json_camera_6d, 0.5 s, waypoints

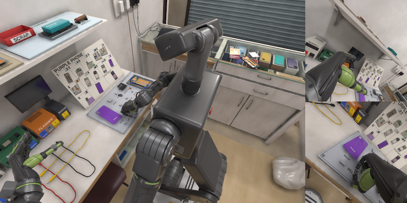R -143 93 958, 0 65 76, -94 -25 22, 9, tips 18 29 106, 18 63 108, 6 43 68, -10 40 61, -21 39 55. L -365 129 512, 19 -61 77, 97 22 -7, 96, tips 15 12 123, 21 -106 124, 4 -106 125, -13 -107 122, -28 -104 102. Base. Camera 773, -1 -66 -75
{"right": {"position": [-0.143, 0.093, 0.958], "rotation": [-0.334, 0.719, -0.610, -0.943, -0.254, 0.216], "gripper": 0.009, "thumb": [0.018, 0.029, 0.106], "index": [0.018, 0.063, 0.108], "middle": [0.006, 0.043, 0.068], "ring": [-0.010, 0.040, 0.061], "little": [-0.021, 0.039, 0.055]}, "left": {"position": [-0.365, 0.129, 0.512], "rotation": [0.129, -0.763, -0.634, 0.973, 0.221, -0.068], "gripper": 0.096, "thumb": [0.015, 0.012, 0.123], "index": [0.021, -0.106, 0.124], "middle": [0.004, -0.106, 0.125], "ring": [-0.013, -0.107, 0.122], "little": [-0.028, -0.104, 0.102]}, "base": [0.000, 0.000, 0.000]}

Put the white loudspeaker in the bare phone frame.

{"right": {"position": [-0.143, 0.090, 0.954], "rotation": [-0.334, 0.719, -0.610, -0.943, -0.254, 0.216], "gripper": 0.006, "thumb": [0.017, 0.030, 0.105], "index": [0.018, 0.060, 0.107], "middle": [0.006, 0.044, 0.067], "ring": [-0.010, 0.041, 0.059], "little": [-0.020, 0.040, 0.054]}, "left": {"position": [-0.365, 0.129, 0.513], "rotation": [0.130, -0.763, -0.633, 0.973, 0.221, -0.067], "gripper": 0.096, "thumb": [0.015, 0.012, 0.123], "index": [0.021, -0.106, 0.124], "middle": [0.004, -0.106, 0.125], "ring": [-0.013, -0.107, 0.122], "little": [-0.028, -0.104, 0.102]}, "base": [0.000, 0.000, 0.000]}
